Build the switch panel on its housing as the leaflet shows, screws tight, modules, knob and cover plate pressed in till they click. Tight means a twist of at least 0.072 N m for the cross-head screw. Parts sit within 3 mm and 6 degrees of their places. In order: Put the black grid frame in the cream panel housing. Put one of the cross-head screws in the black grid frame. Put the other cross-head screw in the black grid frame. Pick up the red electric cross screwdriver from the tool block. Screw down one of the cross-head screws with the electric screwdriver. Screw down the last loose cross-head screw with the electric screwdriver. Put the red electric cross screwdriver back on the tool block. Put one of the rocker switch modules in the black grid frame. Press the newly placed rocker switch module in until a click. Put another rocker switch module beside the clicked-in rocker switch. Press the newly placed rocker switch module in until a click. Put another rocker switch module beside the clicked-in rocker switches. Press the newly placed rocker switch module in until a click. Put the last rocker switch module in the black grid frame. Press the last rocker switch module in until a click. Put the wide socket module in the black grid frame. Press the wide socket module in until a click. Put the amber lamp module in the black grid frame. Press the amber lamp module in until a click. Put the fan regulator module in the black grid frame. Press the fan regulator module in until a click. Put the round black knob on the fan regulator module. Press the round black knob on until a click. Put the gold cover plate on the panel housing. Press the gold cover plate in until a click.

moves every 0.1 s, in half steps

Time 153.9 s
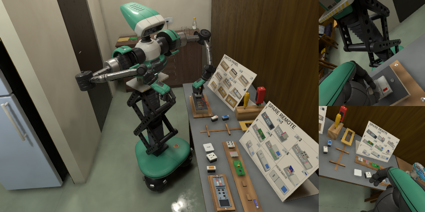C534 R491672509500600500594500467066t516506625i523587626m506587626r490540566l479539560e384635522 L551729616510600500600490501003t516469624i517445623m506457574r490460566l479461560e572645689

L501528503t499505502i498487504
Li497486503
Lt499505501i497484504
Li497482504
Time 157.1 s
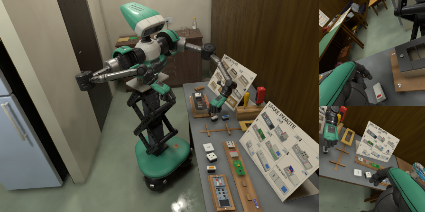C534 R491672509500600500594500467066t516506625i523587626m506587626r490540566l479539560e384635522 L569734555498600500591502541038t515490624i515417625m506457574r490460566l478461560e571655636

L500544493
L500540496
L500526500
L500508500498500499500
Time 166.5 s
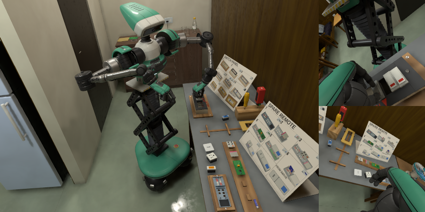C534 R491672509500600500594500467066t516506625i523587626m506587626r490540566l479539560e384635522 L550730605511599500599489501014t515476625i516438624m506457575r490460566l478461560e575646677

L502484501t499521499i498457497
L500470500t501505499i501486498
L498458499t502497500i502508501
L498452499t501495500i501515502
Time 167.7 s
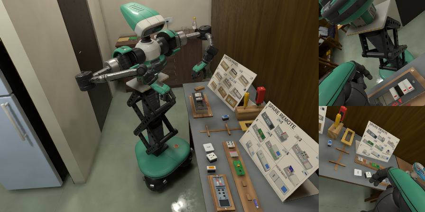C534 R491672509500600500594500467066t516506625i523587626m506587626r490540566l479539560e384635522 L551688605511599500599489501039t515490624i515417625m506457575r490460566l478461560e574634684

L501396498e498472499
L501410498e500474493
L501430498
L500452500
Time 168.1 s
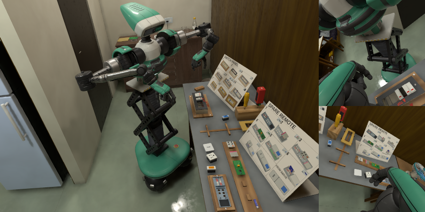C534 R491672509500600500594500467066t516506625i523587626m506587626r490540566l479539560e384635522 L551669605511599500599489501039t515490624i515417625m506457575r490460566l478461560e573629683

L500474500499500502500
hold
hold
hold
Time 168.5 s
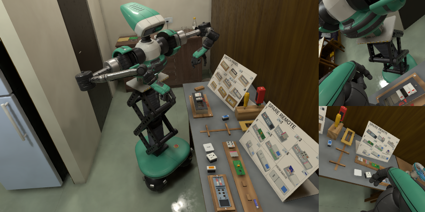C534 R491672509500600500594500467066t516506625i523587626m506587626r490540566l479539560e384635522 L551666605510600500599490501039t515490624i515417625m506457575r490460566l478461560e573628683

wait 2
L501500498
L503498495498498499500
L508498491496496500500
L512496489493494500500e502512501
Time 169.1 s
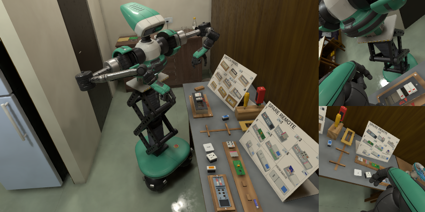C534 R491672509500600500594500467066t516506625i523587626m506587626r490540566l479539560e384635522 L551665604510599499599490502039t515490624i515417625m506457575r490460566l478461560e573628683

L518496486490494501500e503518499
L525494483489492503500e503518502
Re498500499 L530492478486490503500e502520501
L536492475485488502500e501526503
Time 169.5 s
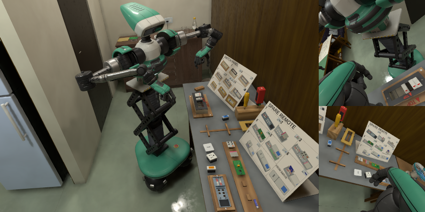C534 R491672509500600500594500467066t516506625i523587626m506587626r490540566l479539560e384635522 L556664600509599491599492508039t515490624i515417625m506457575r490460566l478461560e574632683

L545492476483484501500e500526504
L551490478480482502500e499530506
L559490480480478502500e496532514
L568492486480476502500e495534516
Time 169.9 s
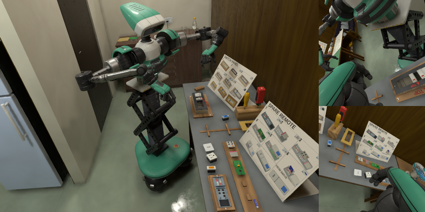C534 R491672509500600500594500467066t516506625i523587626m506587626r490540566l479539560e384635522 L566662594509597479598496522039t515490624i515417625m506457575r490460566l478461560e574638684

L578492492478474501500e494536513
L585494499478472501500e492536516
L592496510481468500500e489530521
L598500521483466501500e488528523
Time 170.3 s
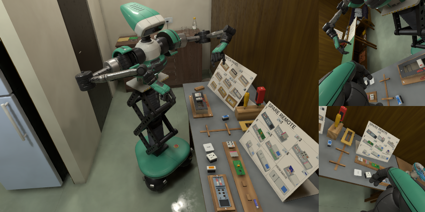C534 R491672509500600500594500467066t516506625i523587626m506587626r490540566l479539560e384635522 L584661594512594468591502541039t515490624i515417625m506457575r490460566l478461560e572645688

L603502531484464499500e486526527
L607506543485462498500e484528525
L612508555486460496500e482524529
L612510570489458495500e481520531
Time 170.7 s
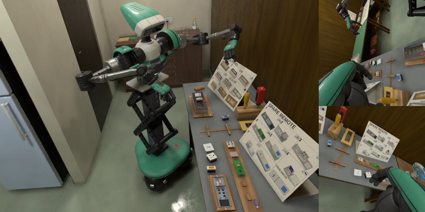C534 R491672509500600500594500467066t516506625i523587626m506587626r490540566l479539560e384635522 L606662602522590462577508563039t515490624i515417625m506457575r490460566l478461560e569650693

L609512582492458495500e481516531
L604512590494458494500e479516530
L597512598496460495500e479508530
L590512605499460494500e479506530
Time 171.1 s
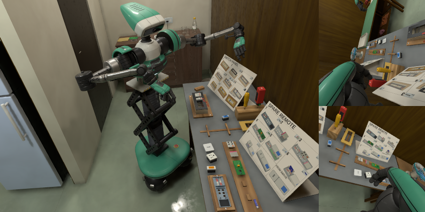C534 R491672509500600500594500467066t516506625i523587626m506587626r490540566l479539560e384635522 L629665620535587465555511583039t515490624i515417625m506457575r490460566l478461560e565654699

L582510610500462493500e481498531
L574510612503464492500e480500528
L565504611504466493500e482496524
L557502609504468493500e484494523
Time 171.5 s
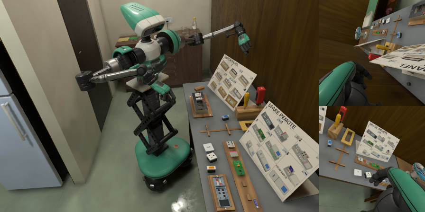C534 R491672509500600500594500467066t516506625i523587626m506587626r490540566l479539560e384635522 L645667644546585476532509594039t515490624i515417625m506457575r490460566l478461560e561654704

L549500603504470493500e485492521
L540498598504472493500e488492519
L534498589506476494500e485492517
L528498581506478494500e489494514
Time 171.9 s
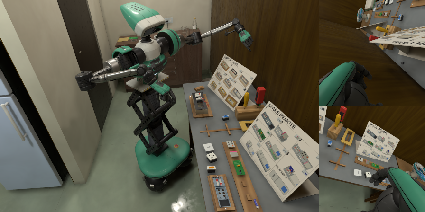C534 R491672509500600500594500467066t516506625i523587626m506587626r490540566l479539560e384635522 L654667665553584488513506599039t515490624i515417625m506457575r490460566l478461560e558652708

L522494570506480494500e489492514
L517494560505484496500e491492511
L513494548504488498500e496492507
L510494537504490498500e498496503
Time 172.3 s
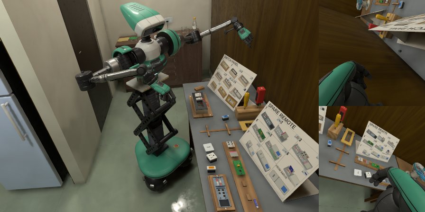C534 R491672509500600500594500467066t516506625i523587626m506587626r490540566l479539560e384635522 L658666679556582497502503600039t515490624i515417625m506457575r490460566l478461560e557650710

L508498526e496498502
L503498514501496498500e498498503
hold
L499500502
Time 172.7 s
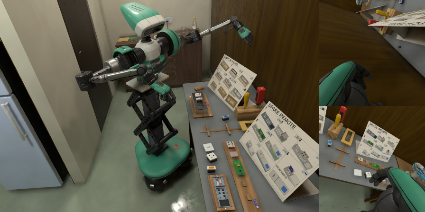C534 R491672509500600500594500467066t516506625i523587626m506587626r490540566l479539560e384635522 L659666683557582500498502600039t515490624i515417625m506457575r490460566l478461560e556650711

hold
hold
L499530497
L500564496
L501598494
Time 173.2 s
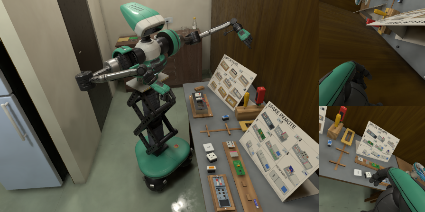C534 R491672509500600500594500467066t516506625i523587626m506587626r490540566l479539560e384635522 L659672682557582500498501600039t515490624i515417625m506457575r490460566l478461560e555653711

L501614494
L500626493e485544498
L500628493e487540494
L500628493e491540488
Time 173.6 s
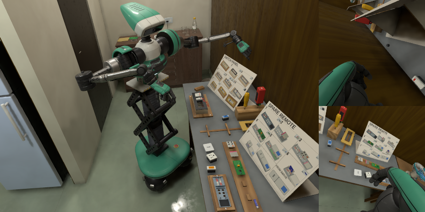C534 R491672509500600500594500467066t516506625i523587626m506587626r490540566l479539560e384635522 L659696681557582500498501600039t515490624i515417625m506457575r490460566l478461560e552662710

L500628493e498544480
L501622494
L500616496
L500594496
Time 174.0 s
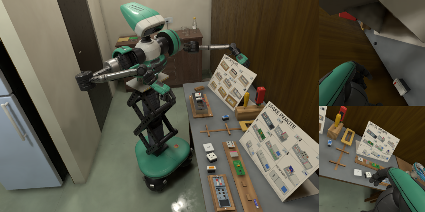C534 R491672509500600500594500467066t516506625i523587626m506587626r490540566l479539560e384635522 L659722679557582500498502600039t515490624i515417625m506457575r490460566l478461560e553671705

L499572497
L499538497
hold
hold
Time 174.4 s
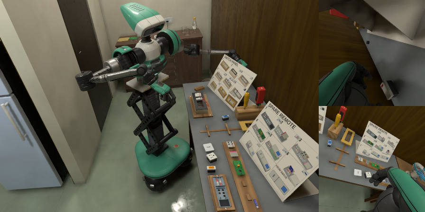C534 R491672509500600500594500467066t516506625i523587626m506587626r490540566l479539560e384635522 L659732678557582500498501600039t515490624i515417625m506457575r490460566l478461560e553675701

hold
L506520501500498500500
L512540503
L512552503500498500500
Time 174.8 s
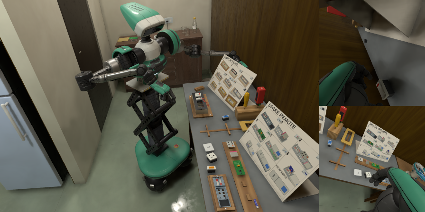C534 R491672509500600500594500467066t516506625i523587626m506587626r490540566l479539560e384635522 L661737679557582500497502600039t515490624i515417625m506457575r490460566l478461560e555676698

L508546503501498498500
L503530499
hold
hold
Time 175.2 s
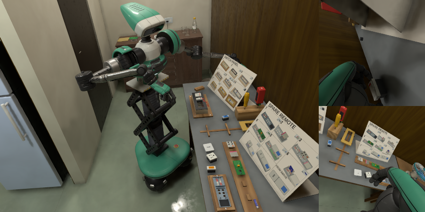C534 R491672509500600500594500467066t516506625i523587626m506587626r490540566l479539560e384635522 L662742678558582501497501600039t515490624i515417625m506457575r490460566l478461560e558677693

Lt500498500i500503500
Lt500496500i500506500
Lt500496500
Lt500496500i500505500
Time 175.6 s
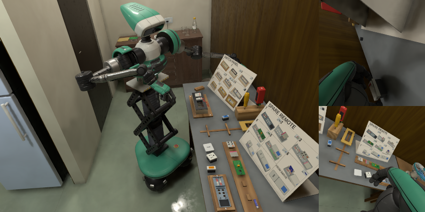C534 R491672509500600500594500467066t516506625i523587626m506587626r490540566l479539560e384635522 L662742678558582501497501600032t515486624i515422625m506457575r490460566l478461560e558677693

Lt500496500i500505500
Lt500496500i500505500
Lt500496500i500504500
Lt501500500i501501500
Lt501489499i502511498m500500498r500500499l501500499
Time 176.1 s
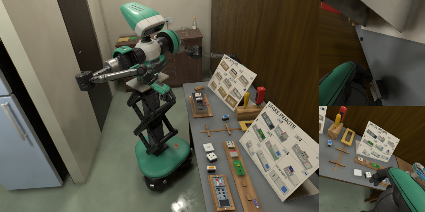C534 R491672509500600500594500467066t516506625i523587626m506587626r490540566l479539560e384635522 L662742678558582501497501600027t515484624i515426625m506457574r490460566l478461560e558677693

Lt502479496i503521495m500500497r500500497l501500497
Lt502471493i503527492m500500497
Lm500500497r500500497l501500497
Lt502471492i503528491m500500497r500500497
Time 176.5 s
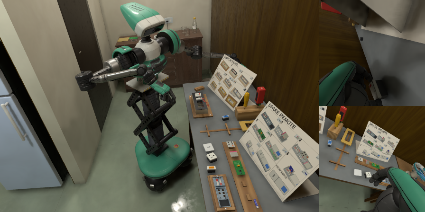C534 R491672509500600500594500467066t516506625i523587626m506587626r490540566l479539560e384635522 L662742679558582501497501600024t515482624i515428625m506457570r490460562l479461556e558677693

Lm500500497l501500498
Lm500500497r500500497l500500498
hold
L500494500m500500497r500499497l500500498
L498488499
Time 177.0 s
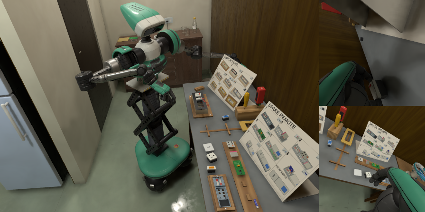C534 R491672509500600500594500467066t516506625i523587626m506587626r490540566l479539560e384635522 L662742678558582501497501600024t515481624i514428625m506457566r490459558l479461553e558677693

L500480500m500500497r500499498l500499498
L499470502
L492452505
L487432506m500498499r499499499l500499499
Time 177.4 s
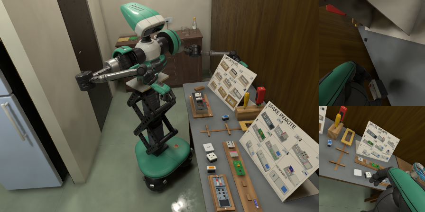C534 R491672509500600500594500467066t516506625i523587626m506587626r490540566l479539560e384635522 L661734679558582501496501600024t515481624i514428625m506457563r490459557l478460552e555676698

L483408508e474466561
L485388512
L492376514
L499372513
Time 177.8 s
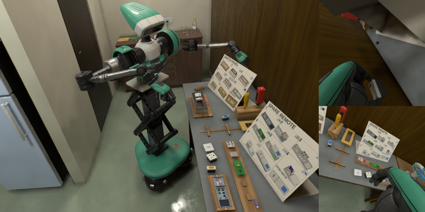C534 R491672509500600500594500467066t516506625i523587626m506587626r490540566l479539560e384635522 L658711682558581501496501600025t515481624i514428625m506455563r490458556l478459551e550668709

L504366509
L501362503
L495360492499498502500
L484366481499492502500
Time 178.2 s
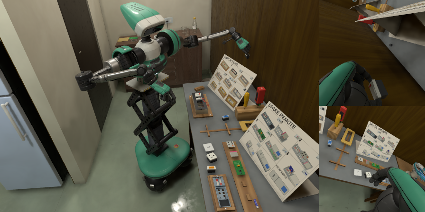C534 R491672509500600500594500467066t516506625i523587626m506587626r490540566l479539560e384635522 L658683682558582501495502600025t515481624i514428625m506455563r490458556l478459551e552660712

L467386458500484500500
L449412438502474501500e481504516
L437446423500468500500e475512517
L431476415500466500500
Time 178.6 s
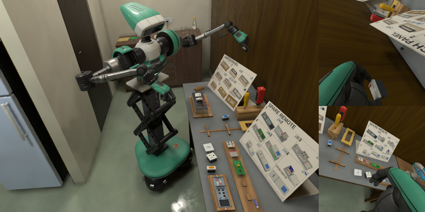C534 R491672509500600500594500467066t516506625i523587626m506587626r490540566l479539560e384635522 L647667670556582513477501597025t515481624i514428625m506455563r490458556l478459551e548660715

L429494414498466499500
L429498414498464499500
L429500414499464502500
L430500412499466502500
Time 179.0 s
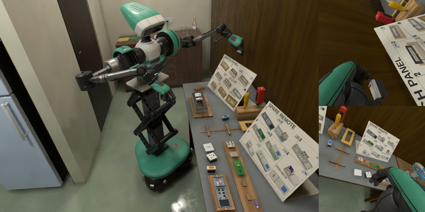C534 R491672509500600500594500467066t516506625i523587626m506587626r490540566l479539560e384635522 L633667653551582526453501589025t515481624i514428625m506455563r490458556l478459551e546662716

L430502412500466500500t501471492r500499499l500499500
L431504415500466500500
L435520422500466500500
L443540432498470499500
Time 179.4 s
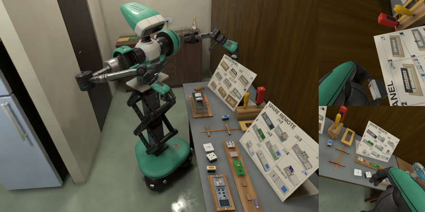C534 R491672509500600500594500467066t516506625i523587626m506587626r490540566l479539560e384635522 L619669636544581538434501575025t514481624i514428625m506455563r490457556l478458551e553652713

L462556455497480501500
L482558479
L496550495499498502500
L498540499
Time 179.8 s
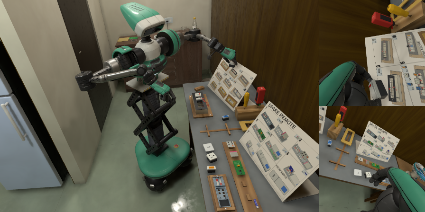C534 R491672509500600500594500467066t516506625i523587626m506587626r490540566l479539560e384635522 L615680631541582540429501571025t514481624i514428625m506455563r490457556l478458551e557646711

L499524502
hold
hold
hold
B500499501
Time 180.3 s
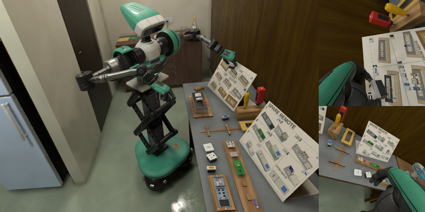C534 R491672509500600500594500467066t516506625i523587626m506587626r490540566l479539560e384635522 L615682632541582540429501571025t514481624i514428625m506455563r490457556l478458551e556647712

B502494504
B504487509
B506480514
B507473520
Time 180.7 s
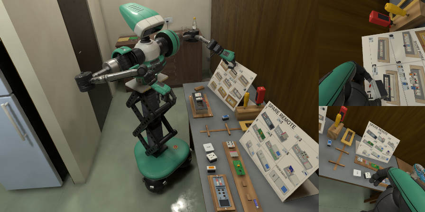C534 R492672506500600499595500469066t516506625i523587626m506587626r490540566l479539560e384635516 L613683632540582541428501569025t514481624i514428625m506455563r490457556l478458551e552647710

L497496493501498498500 B510466525
L498498496 B512460529
B514454533
B515449538
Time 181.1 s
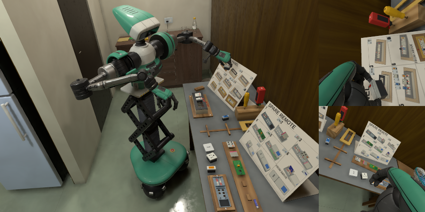C534 R493672494500600500597500476066t516506625i523587626m506587626r490540566l479539560e386635496 L604682629537582544422502563025t514481624i514428625m506455563r490457556l478458551e538646702

B517444542
B519439545
B520435547
B521432550
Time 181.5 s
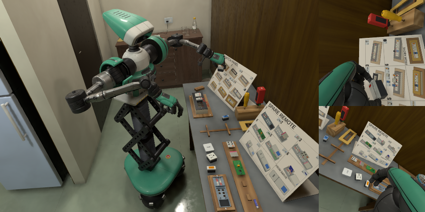C534 R498672476500600500599500489066t516506625i523587626m506587626r490540566l479539560e391635464 L591682624531582549415502552025t514481624i514428625m506455563r490457556l478458551e516646688

B522430552
B523428553
B523427554
B523427554
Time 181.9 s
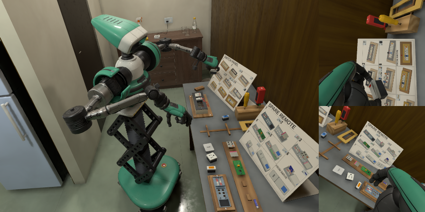C534 R507672455500600500600500504066t516506625i523587626m506587626r490540566l479539560e403635428 L577682615524582553408502539025t514481624i514428625m506455563r490457556l478458551e493646667

B524427554
B523428553
B522429553
B521432551
